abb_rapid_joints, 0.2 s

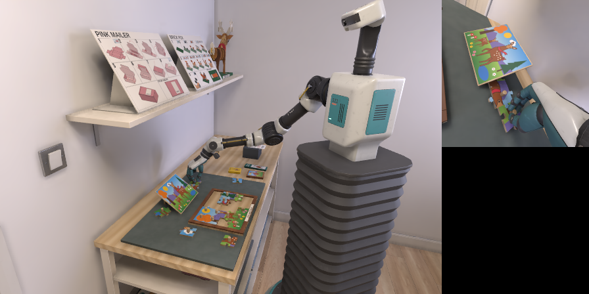R joints 15 37 61 51 -45 -27, 475 -532 38, 2 -2 -100, 100 3 2, 4, tips 14 37 124, 24 54 125, 6 58 125, -10 42 60, -21 40 54. Torso joints 431. Base. Camera 784 775 742, -31 -88 -36, -95 32 1
MoveAbsJ [15.2,37.3,61.0,51.2,-45.5,-26.6], vmax, fine, tool0;
g_MoveTo 3.7;
Set_thumb [14.4,37.3,123.7];
Set_index [24.0,53.9,124.8];
Set_middle [5.7,58.1,124.9];
Set_ring [-9.6,41.9,59.9];
Set_little [-21.1,40.4,54.1];
Set_torso [431.0];
Set_base [0.0,0.0,0.0];

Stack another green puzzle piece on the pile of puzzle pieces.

MoveAbsJ [16.1,35.1,61.8,47.6,-46.0,-24.5], vmax, fine, tool0;
g_MoveTo 0.0;
Set_thumb [13.8,41.3,122.4];
Set_index [23.9,53.5,124.7];
Set_middle [5.7,54.7,123.3];
Set_ring [-9.6,41.9,60.0];
Set_little [-20.8,40.4,54.2];
